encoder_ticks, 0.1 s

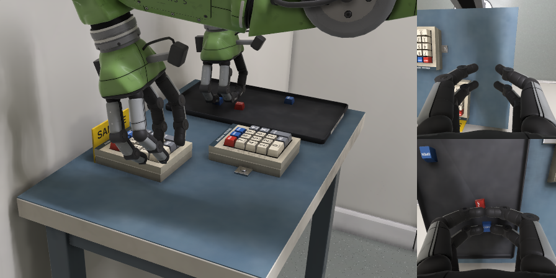R joints -8 24 11 60 135 128 52, 540 -125 19, -15 0 -99, -2 100 0, 0, tips 18 -10 128, 18 5 127, -18 13 131, -18 -13 130. L joints 9 2 60 35 117 156 15, 478 250 102, -31 -10 -95, -2 99 -11, 30, tips 18 23 146, 18 -23 147, -18 -23 147, -18 23 147. Torso joints 819. Base. Camera 126 841 452, 38 -81 -44, -90 -44 2
1953,2317,2168,2730,3589,3505,2638,0,18,-10,128,18,5,127,-18,13,131,-18,-13,130,2156,2072,2726,2449,3377,3818,2217,30,18,23,146,18,-23,147,-18,-23,147,-18,23,147,819,0,0,2048

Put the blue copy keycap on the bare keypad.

1937,2282,2221,2751,3529,3573,2491,0,18,-10,128,18,5,127,-18,5,127,-18,-5,126,2156,2071,2727,2449,3376,3818,2216,29,18,23,146,18,-23,147,-18,-23,147,-18,23,147,819,0,0,2048
